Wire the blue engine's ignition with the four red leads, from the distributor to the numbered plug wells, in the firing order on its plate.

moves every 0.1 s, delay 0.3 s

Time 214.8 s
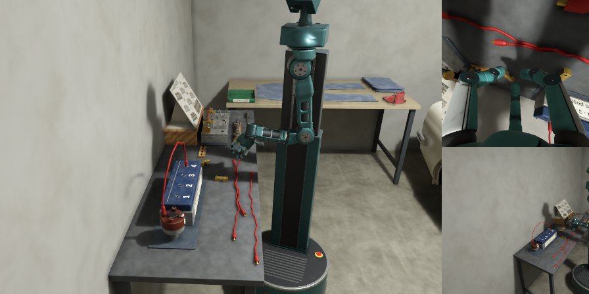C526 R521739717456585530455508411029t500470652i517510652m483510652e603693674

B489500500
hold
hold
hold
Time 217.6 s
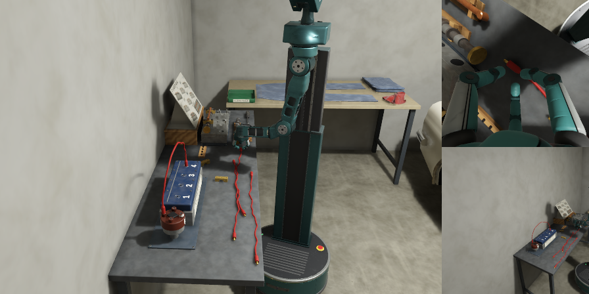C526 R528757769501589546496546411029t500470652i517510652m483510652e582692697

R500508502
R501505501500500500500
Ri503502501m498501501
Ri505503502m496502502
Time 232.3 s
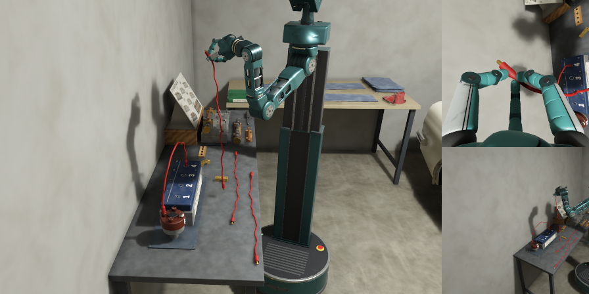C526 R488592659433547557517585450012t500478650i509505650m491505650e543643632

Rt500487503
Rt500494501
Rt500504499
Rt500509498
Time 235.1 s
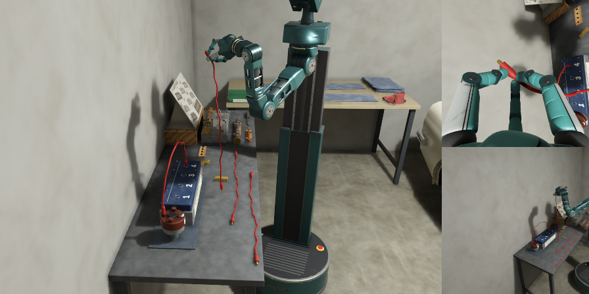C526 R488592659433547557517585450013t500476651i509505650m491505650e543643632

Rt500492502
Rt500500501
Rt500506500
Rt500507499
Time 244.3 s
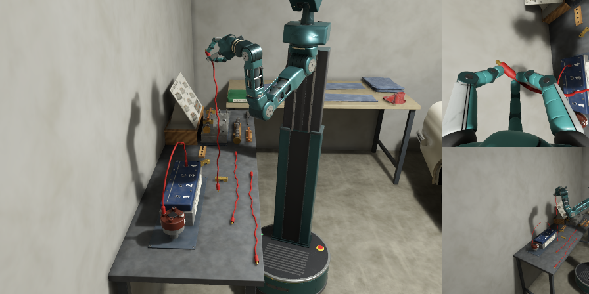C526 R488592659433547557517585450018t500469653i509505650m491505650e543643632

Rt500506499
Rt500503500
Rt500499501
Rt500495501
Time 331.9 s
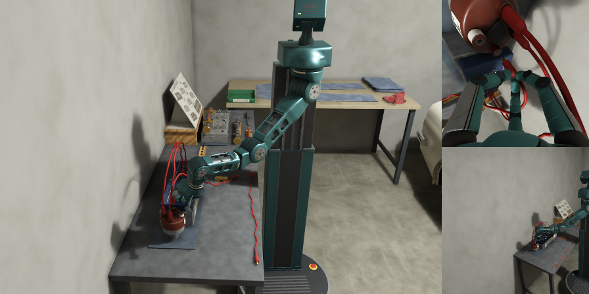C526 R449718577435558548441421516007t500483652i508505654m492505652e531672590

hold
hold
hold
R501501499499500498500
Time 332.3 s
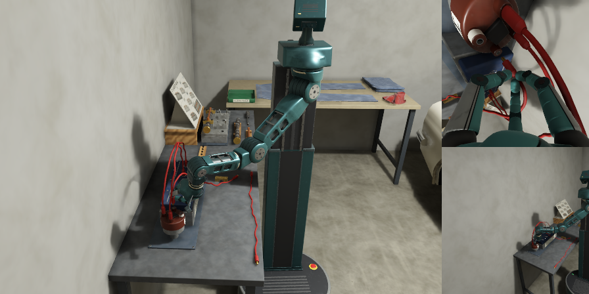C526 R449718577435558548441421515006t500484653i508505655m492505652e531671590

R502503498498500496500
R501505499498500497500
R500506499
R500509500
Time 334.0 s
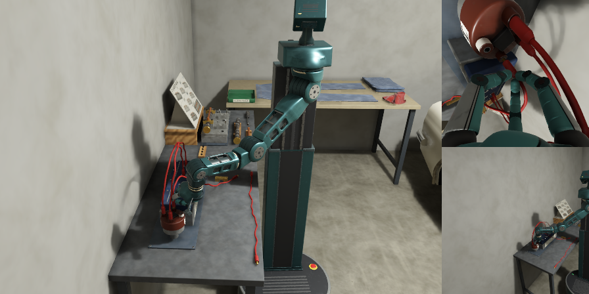C526 R449722577436561547439423517006t500484653i508505655m492505652e530670590

R500507501493500497500
R500511500
R501515500
R501516500
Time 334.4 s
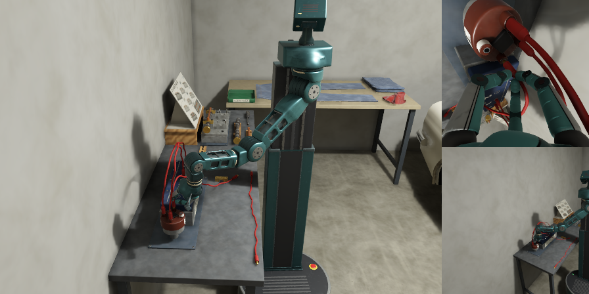C526 R449722577439570538435429528006t500484653i508505655m492505652e529672594

R501518501
R500520501
R501517501
R501516501m517490489
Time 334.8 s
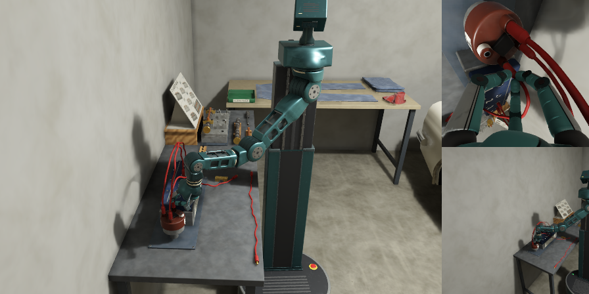C526 R449724577439571536436429530006t500484653i508505655m492505652e529673594

R501510501m518490489
R501504501
R501500501
R502497501
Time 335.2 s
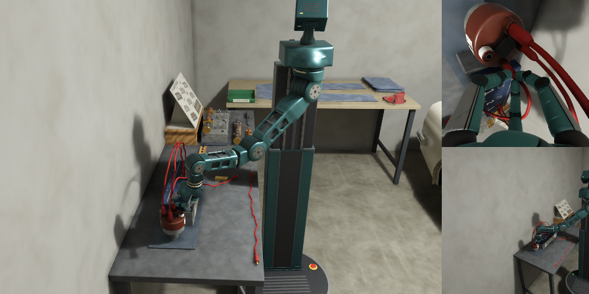C526 R449725577438570536437429530007t500484653i508504655m491505652e529673594

hold
R501499500
hold
hold
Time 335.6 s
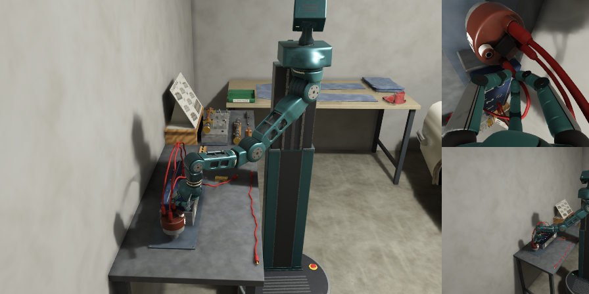C526 R449724577440571536435430530006t500484653i508504655m492505652e530673594

Rt500489500i499500499m501500498
Rt500483500i511506500m491505500
hold
Ri508505499
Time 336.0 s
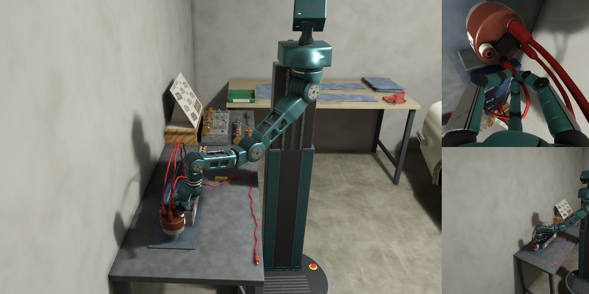C526 R449724577440572536435430530006t500484653i508504655m492505652e529673594

Ri503502499
Ri500500498
hold
hold
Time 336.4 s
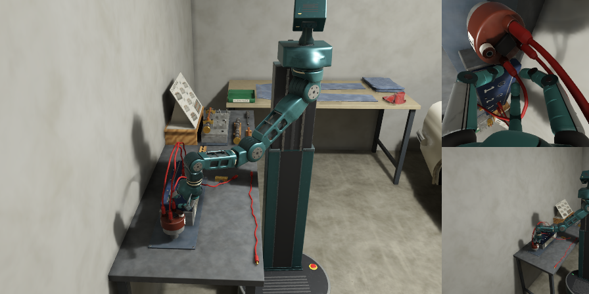C526 R450724577440572536434430530031t500467653i517510655m484509652e529673594

hold
R510495496500500501500
R522490493500500503500
R535488495500499507500
R542488502500499511500
R547492519500498514500
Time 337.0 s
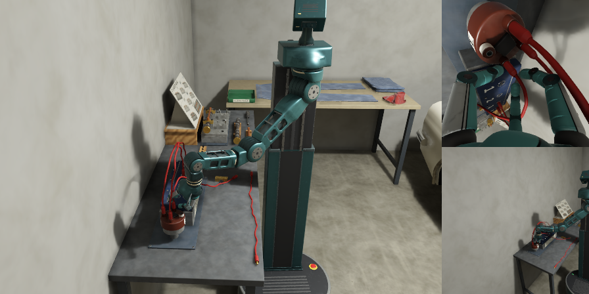C526 R450723576440571536435430530031t500467653i517510653m483510652e530674594

R546496536501496515500
R538505551503493511500
R527512558505491506500
R516518561508491501500
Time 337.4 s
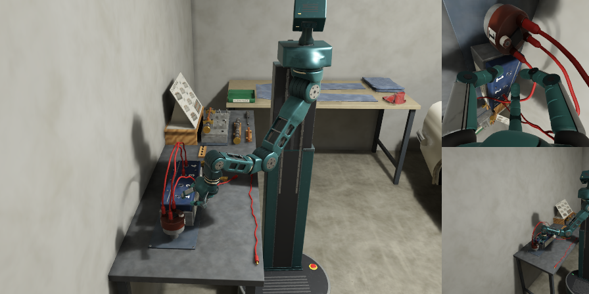C526 R466718577430563535444422528031t500467653i517510653m483510652e547689599

R511521560510492498500
R509520560512493495500
R509518560514494492500
R509514561515496491500
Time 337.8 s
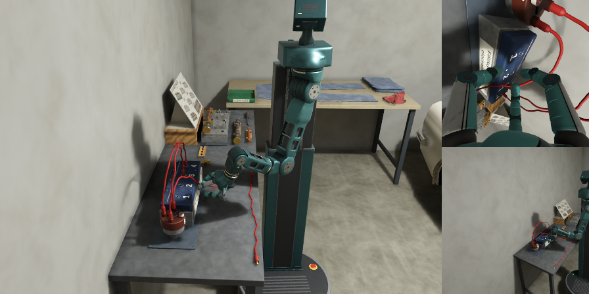C526 R479722598421554529449416517031t500467653i517510653m483510652e567702616

R509512560516497490500
R507511560516497488500
R505512558515497486500
R502514558514497484500
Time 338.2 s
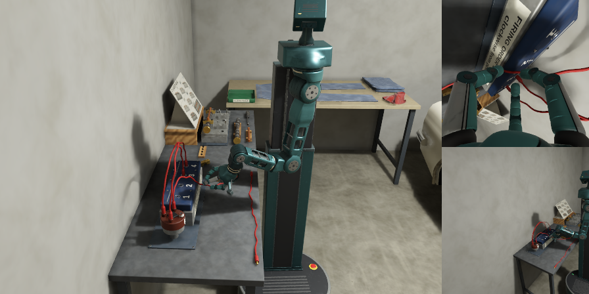C526 R483729623423556532440420497031t500467653i517510653m483510652e576704624

R501515556512496483500
R501514556511495481500
R501512556510495479500
R501509556508496478500
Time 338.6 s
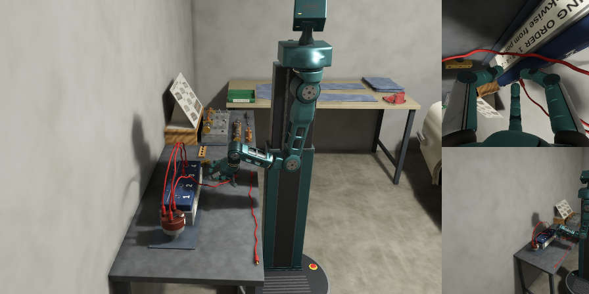C526 R487734647433563540427435479031t500467653i517510653m483510652e576704627

R501505556506496477500
R503501555504495477500
R504500555502494477500
R506498552499494477500
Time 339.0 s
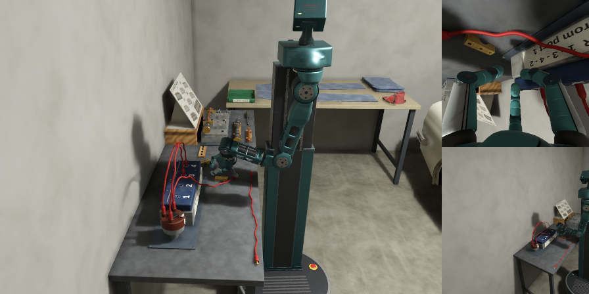C526 R489740673452576544413465466031t500467653i517510653m483510652e564702632

R506496549498494478500
R506494542498494481500
R505495535498495484500
R505495526499497488500
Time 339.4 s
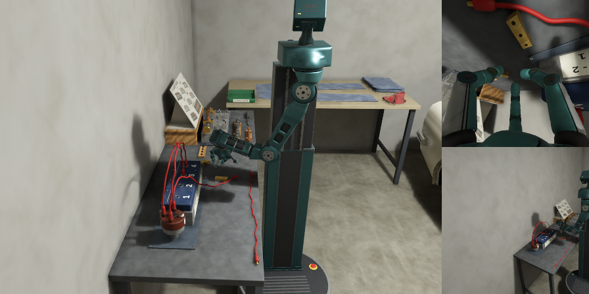C526 R492741692473587541409491459031t500467653i517510653m483510652e554698640

R503495518499498492500
R502497509500498496500
R501498504500499498500
R501500500
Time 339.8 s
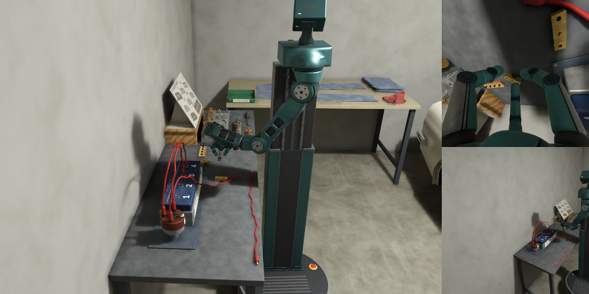C526 R496739707491593536413510452031t500467653i517510653m483510652e545691649

hold
hold
hold
B504500500
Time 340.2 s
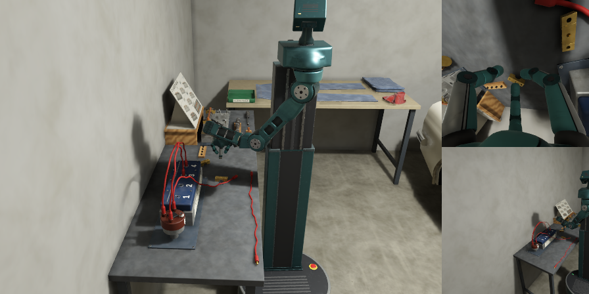C526 R496738710494593536414514451031t500467653i517510653m483510652e543690650

B515500500
R500500499 B528500500
B535500500
B529500500
hold
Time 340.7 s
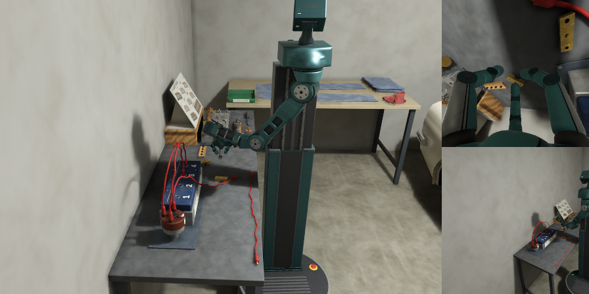C526 R496738708494593535414513451031t500467653i517510653m483510652e543690648

hold
hold
hold
hold
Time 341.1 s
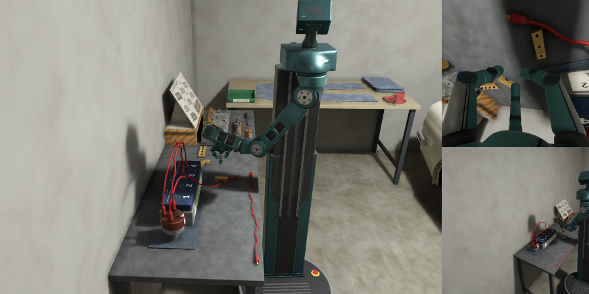C526 R497737694494593537414514451031t500467653i517510653m483510652e544690637

hold
hold
hold
hold
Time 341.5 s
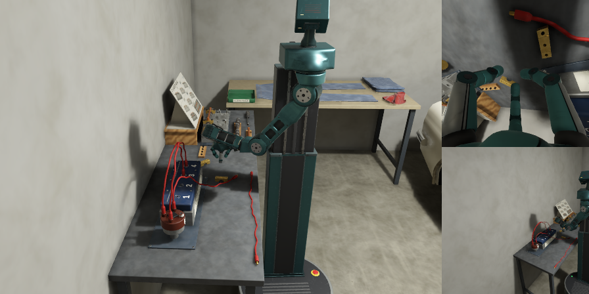C526 R497738698494593535414513451031t500467653i517510653m483510652e543690638

hold
hold
R503502496499500496500
R507506494498500492500
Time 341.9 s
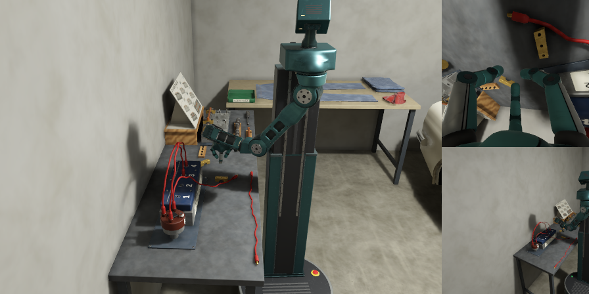C526 R497738697494593536414514451031t500467653i517510653m483510652e543690638

R510511493496499487500
R514514492495499484500
R518517489494499482500
R521519486495498482500
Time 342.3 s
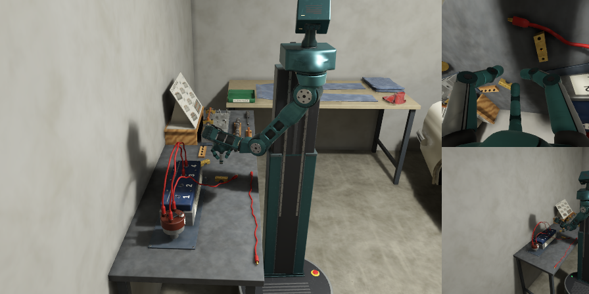C526 R498739696499594534415517451031t500467653i517510653m483510652e542689638

R521521486496497486500
R519521487497497490500
R514519491497497494500
R508515494498497497500
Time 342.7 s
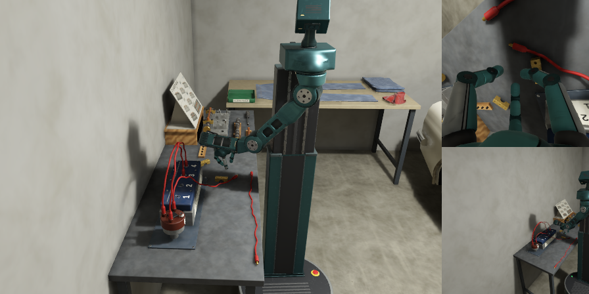C526 R507747690524594526423534446031t500467653i517510653m483510652e538686638

R503509497
hold
hold
hold
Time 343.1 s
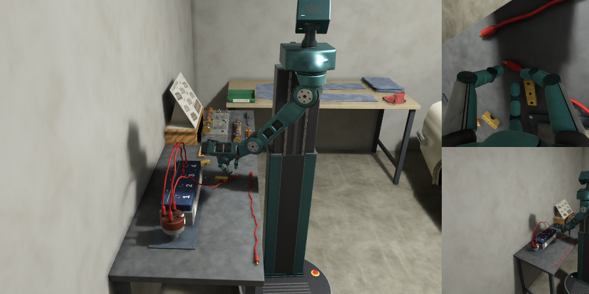C526 R511754687529593524428538442031t500467653i517510653m483510652e539687637

R499509501500496500500
R499518502500492500500
R501522501500493500500
R502518502501497500500
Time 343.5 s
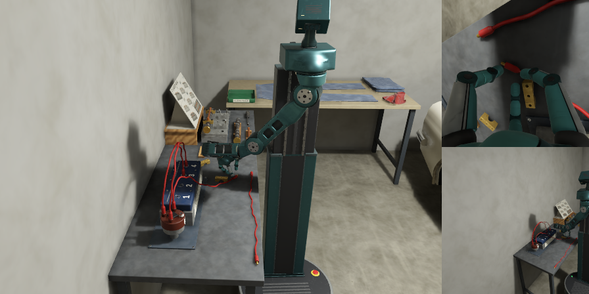C526 R512755686529593524428538442031t500467653i517510653m483510652e539687637

R501513502
R501509501
Ri501501500
R501504500i503502501m499501501
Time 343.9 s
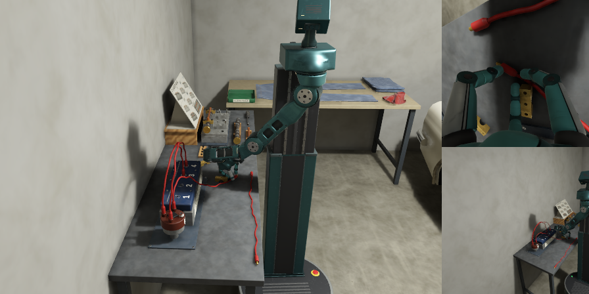C526 R512762687528592526433538437031t500467653i517510653m483510652e538686637

Ri505503502m498501502
Ri507504503m497502503
Ri494496501m509495501
Ri481489491m521488486
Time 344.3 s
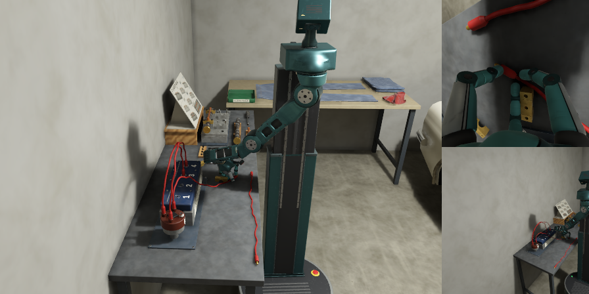C526 R512763687527592527433538437029t500467653i515509651m484509651e536684638

hold
Ri489493493m513492489
Ri486492492m517490487
Rt500501499m518490486
Rm519489486
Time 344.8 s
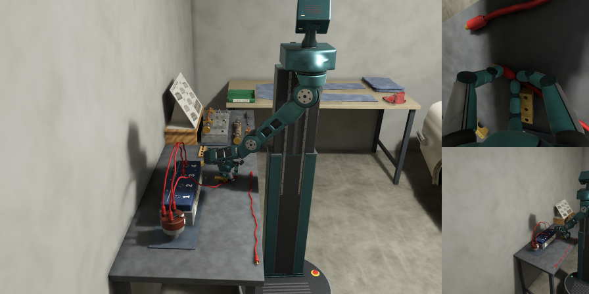C526 R512764687528592527433538437020t500467653i510506650m491505650e536685638

Rt500502499
Rt500503500m519489485
Rt500504500i486492492
Rt500504501m520489485
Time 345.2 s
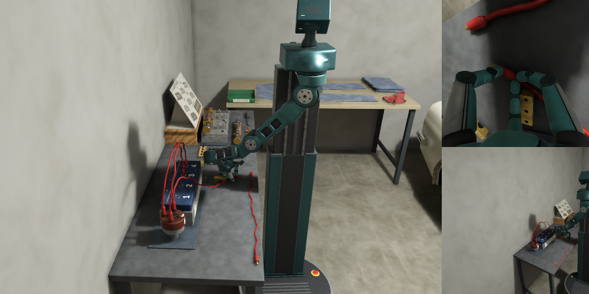C526 R512764687528592527433539437020t500467652i510506650m491505650e536684638

Rt500505501
Rt500505500
Rt500505499
Rt500504498i491495496m516490490
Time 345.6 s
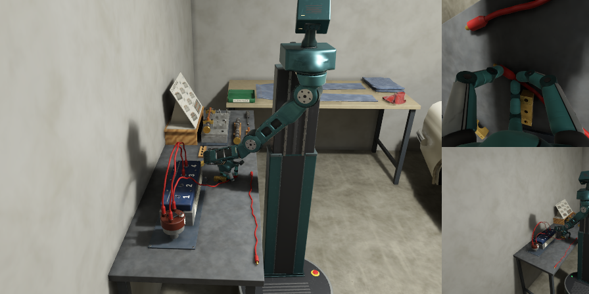C526 R512764687528592527433539437019t500467653i510506650m491505650e536684638

Rt500504497i483490488m518490486
Rt500503496i483490487m517490487
Rt500502497m516491487
Rt500500498
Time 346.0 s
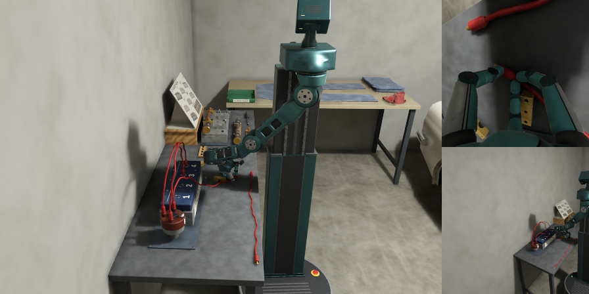C526 R512764687528592527433539437019t500468653i510506650m491505650e536684638

Rt500499501
Rt500498503
Rt500497505
Rt500497506
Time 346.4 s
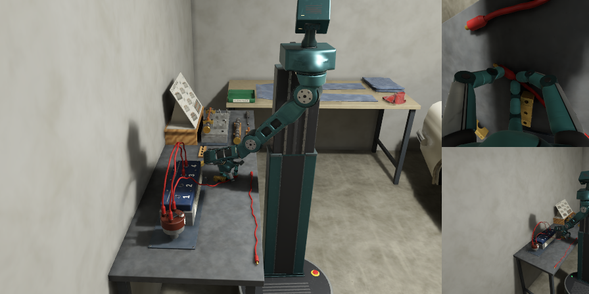C526 R512764687528592527433539437018t500469650i509505649m491505649e536684638

Rt500499505
Rt500502502
Rt500504498
Rt500505494
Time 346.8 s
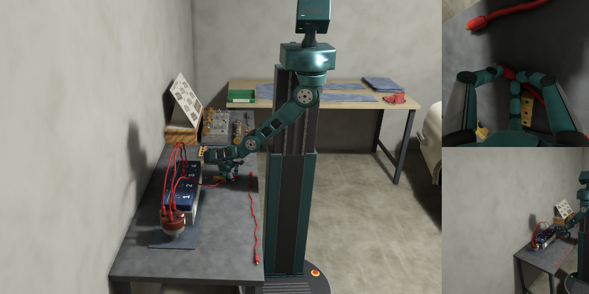C526 R512764687528592527433539437020t500465655i509505649m491505649e536684638

Rt500501493
Rt500501492
Rt500505492
Rt500506497
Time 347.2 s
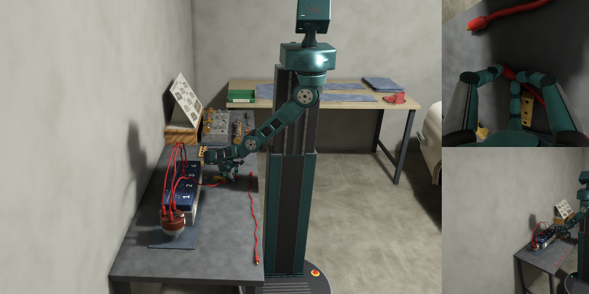C526 R512764687528592527433539437020t500465654i509505649m491505649e536684638

Rt500501503
Rt500498506
Rt500497505
Rt500497505
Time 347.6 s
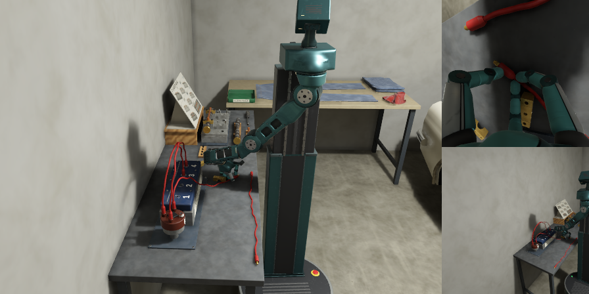C526 R512764687528592527433538437018t500469646i509505649m491505649e536684638

Rt500498505
R500497500t500500504e500496500
R500490500t500502502e501489500
R500481500t500504499e502483500
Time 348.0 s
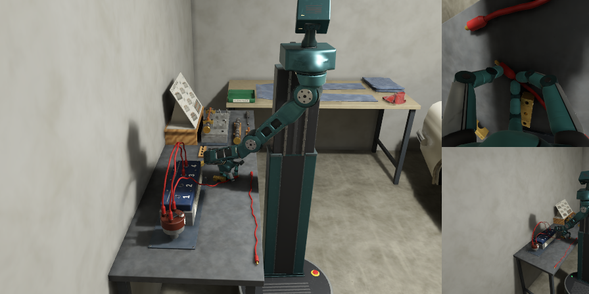C526 R512764687528592527433539437019t500466652i509505649m491505649e536684638

R500476500t500504495e503480499
R501477500t500504492e501479500
R501483500t500500492e498478501
R500492500t500500493e497486501
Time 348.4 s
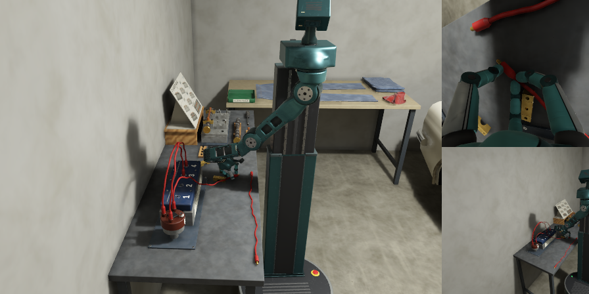C526 R512760687528592527433538437019t500467656i509505649m491505649e537681638

R500498500t500498498e499495501
Rt500498504
Rt500498506
Rt500499505
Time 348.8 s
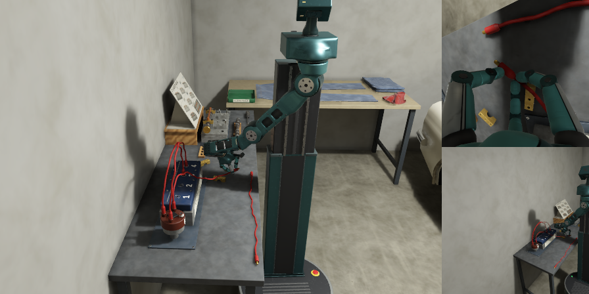C526 R512753687528592527433538437018t500469647i509505649m491505649e536673638

hold
Rt500501502
Rt500502502
Rt500503502
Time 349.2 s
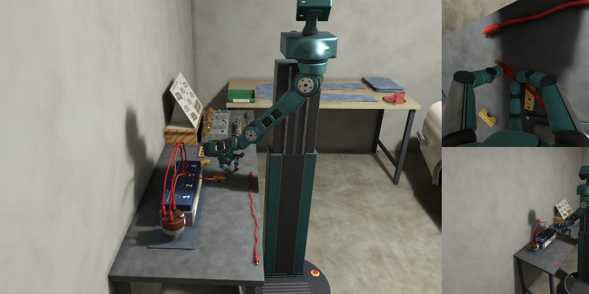C526 R512753687528592527433538437019t500467651i509505649m491505649e536673638

hold
hold
Rt500500498
Rt500499496
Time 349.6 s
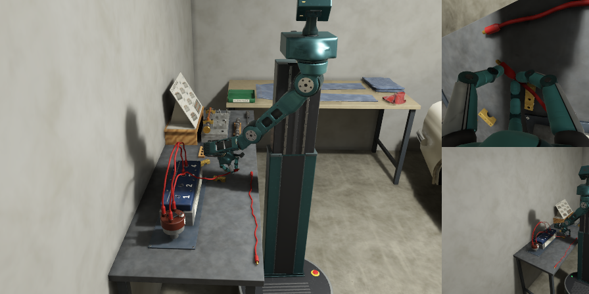C526 R512753688528592527433538437018t500468654i509505649m491505649e536673638

Rt500497495
Rt500497495
Rt500498498
Rt500500501
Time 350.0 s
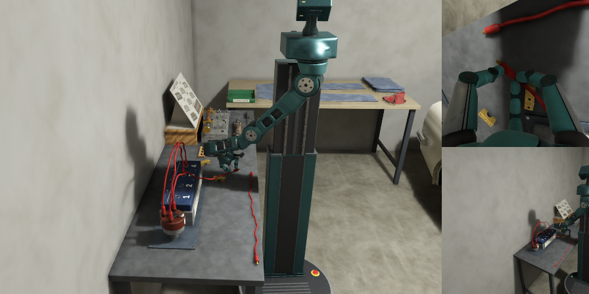C526 R512753687528592527433538437018t500468652i509505649m491505649e536673638

R499498500t500501504
R494490501499501500500
R487480503499502500500t500501502
R480468506497504501500t500502501
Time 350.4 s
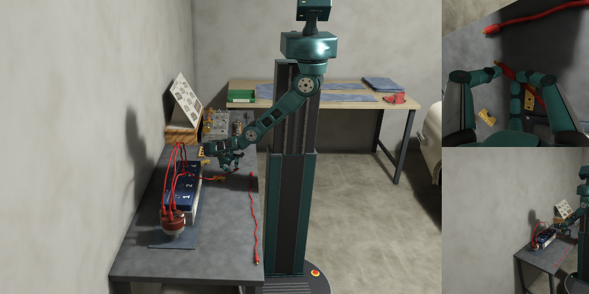C526 R512753687528592527433538437020t500465649i509505649m491505649e536673638

R476461508495506503500t500503501
R471457511492507509500t500504501
R468457511489507514500t500504500
R463458509488505516500
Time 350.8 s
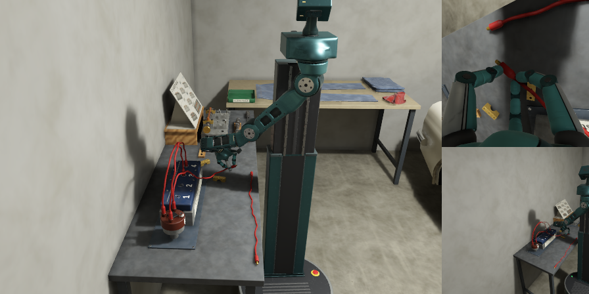C526 R508746689528593524431537438019t500466652i509505649m491505649e534670639

R458459505488502515500t500502498
R457459501488501514500t500500498
R459459500488502515500t500498497
R466462502487503518500t500496498
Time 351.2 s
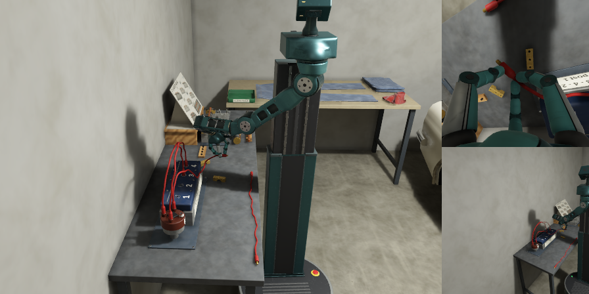C526 R492727693510599508420513441017t500469653i509505649m491505649e528661648

R471464503487502521500t500495499
R469465500487500520500t500496502
R462464495488498518500t500499503
R460466491490499518500t500502502
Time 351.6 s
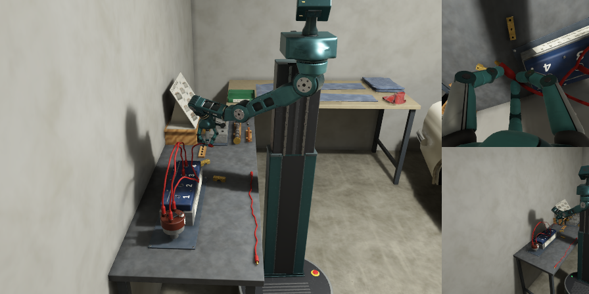C526 R477712694491599493419488443018t500468650i509505649m491505649e525653653

R465472488491501520500t500504501
R477480482493502522500t500507500
R491487476495502522500t500508499
R500497463495501518500
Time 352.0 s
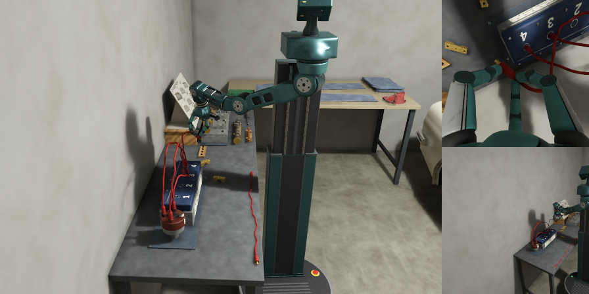C526 R462698692464591478427458446021t500465653i509505649m491505649e523645659

R502506449495499513500t500504498
R498515440495497508500t500499498
R494522438495497503500t500495499
R492526440496497499500t500491500
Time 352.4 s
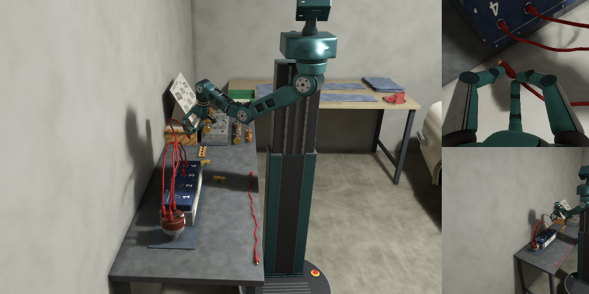C526 R455691683440575474441436452016t500471652i509505649m491505649e530659654

R494528442496497496500t500489501
R496528445497496495500t500491502
R498528448498496494500t500498502
R500527453499497494500t500505501
